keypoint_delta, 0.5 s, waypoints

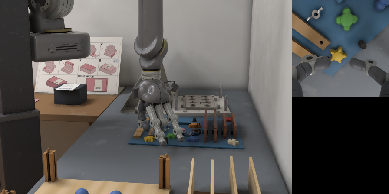R 14 419 1277, 0 100 0, 49 1 -87, 35, tips 0 -30 158, 30 124 157, 0 28 160, -30 121 160. Base. Camera 453, 0 23 97, 100 1 0

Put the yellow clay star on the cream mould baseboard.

R497524502497500501504499494t500500501i500500501m500500500r500504496 B500500500
